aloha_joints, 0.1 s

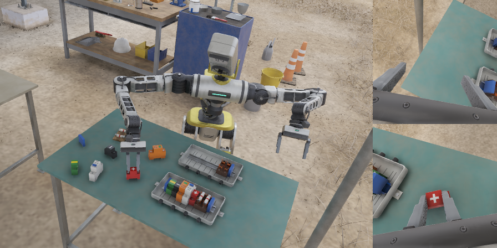R joints 82 76 -88 102 -104 46 17, 536 -361 62, 62 16 -77, 25 -97 0, 29. L joints 9 96 7 127 83 -64 -146, 431 338 186, 64 -9 -77, -14 -99 0, 110. Torso joints 357. Base. Camera 1565 -172 1067, -82 1 -58, -7 99 12
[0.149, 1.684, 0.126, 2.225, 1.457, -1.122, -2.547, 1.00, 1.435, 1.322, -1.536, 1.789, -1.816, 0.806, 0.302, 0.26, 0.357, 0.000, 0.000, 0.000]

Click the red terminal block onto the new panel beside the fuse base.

[0.149, 1.684, 0.125, 2.225, 1.457, -1.122, -2.547, 1.00, 1.480, 1.329, -1.490, 1.785, -1.671, 0.875, 0.124, 0.17, 0.357, 0.000, 0.000, 0.000]
